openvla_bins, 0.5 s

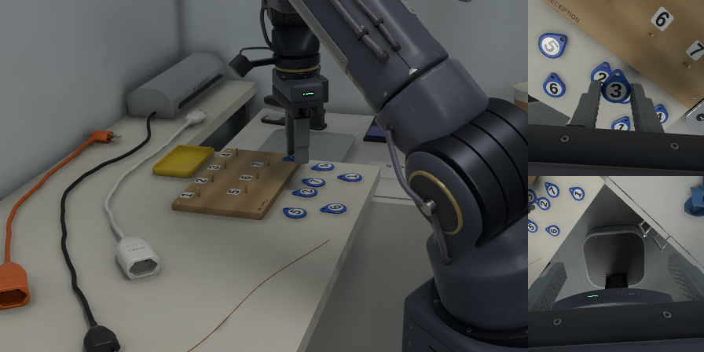R 244 -258 1133, 3 92 38, 88 -20 42, 110. L 51 -38 1198, 3 93 38, -25 -36 90, 31. Camera 487, -2 -92 -38

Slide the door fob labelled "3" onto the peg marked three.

128 128 128 128 128 128 255 86 121 153 129 191 154 70
